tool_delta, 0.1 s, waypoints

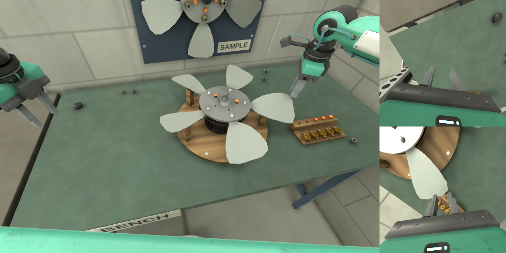R 358 377 475, -1 100 0, 37 0 93, 26. L -376 328 310, 0 100 0, 30 0 96, 40. Base. Head 3 50. Camera 533, 0 77 64, 100 0 0

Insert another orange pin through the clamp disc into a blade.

R452514516500499499500 L500500500500500500500 B500501500 E499500
